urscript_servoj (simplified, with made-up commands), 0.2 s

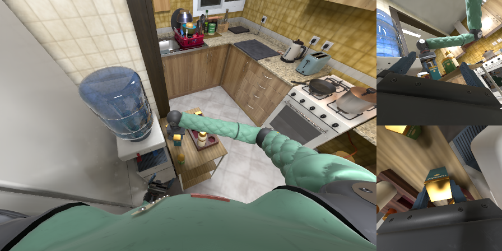R joints 42 25 -74 110 47 -96 84, 570 37 86, 0 0 -100, 14 99 0, 50. L joints -31 0 0 91 147 -91 -6, 328 129 16, 41 -54 73, -18 -84 -52, 110. Torso joints 845. Base. Head -4 54. Camera 130 -6 831, 58 -4 -81, -7 -100 0
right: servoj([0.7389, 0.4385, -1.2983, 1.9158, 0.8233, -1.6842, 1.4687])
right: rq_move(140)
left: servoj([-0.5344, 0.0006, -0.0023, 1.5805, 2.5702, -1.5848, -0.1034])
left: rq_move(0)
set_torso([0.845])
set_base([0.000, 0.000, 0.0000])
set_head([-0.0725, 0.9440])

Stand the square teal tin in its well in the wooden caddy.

right: servoj([0.7563, 0.4429, -1.2986, 1.9316, 0.8422, -1.6955, 1.4797])
right: rq_move(163)
left: servoj([-0.5334, 0.0006, -0.0023, 1.5778, 2.5701, -1.5862, -0.1043])
set_torso([0.846])
set_head([-0.0711, 0.9417])
